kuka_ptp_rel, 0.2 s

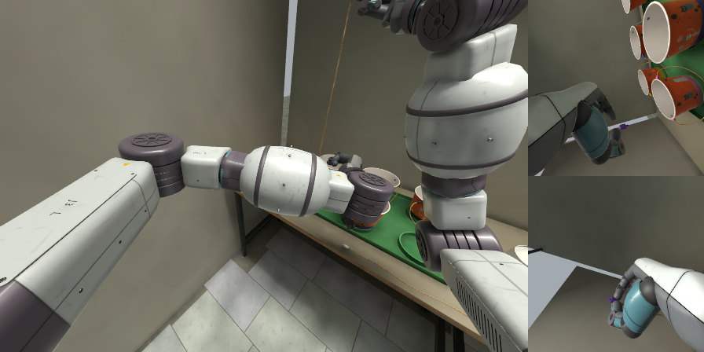R joints 86 27 -10 119 27 -71 125, 778 -193 1527, 63 74 25, 78 -62 -13, 0, tips 26 44 133, 28 68 135, 9 56 79. L joints 114 7 -96 108 4 -94 21, 738 -201 1109, 83 49 -26, -53 84 -12, 10, tips 24 -37 133, 26 -80 136, 9 -54 93. Torso joints 443. Base. Head 0 35. Camera 222 0 1416, 82 0 -57, 0 -100 0

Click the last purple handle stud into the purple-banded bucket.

R: GRIP(0.5)
L: GRIP(9.6)
